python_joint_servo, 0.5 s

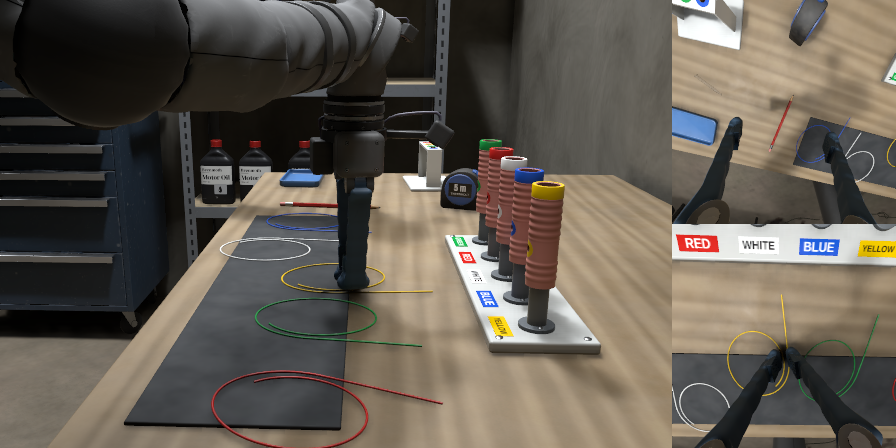R joints 66 15 -77 82 103 -113 96, 545 -22 25, -1 -1 -100, 8 -100 0, 8. L joints 67 51 -59 84 118 -125 71, 584 385 135, 0 0 -100, 0 -100 0, 124. Camera 483 -712 270, 6 96 -26, 100 -6 0
right.servo_j([1.146, 0.260, -1.346, 1.424, 1.805, -1.981, 1.678])
right.gripper.move(0.008)
left.servo_j([1.169, 0.890, -1.033, 1.459, 2.061, -2.185, 1.244])
left.gripper.move(0.124)

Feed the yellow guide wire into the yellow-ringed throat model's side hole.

right.servo_j([1.164, 0.208, -1.315, 1.257, 1.774, -1.950, 1.578])
right.gripper.move(0.011)
left.servo_j([1.168, 0.890, -1.032, 1.459, 2.061, -2.184, 1.243])
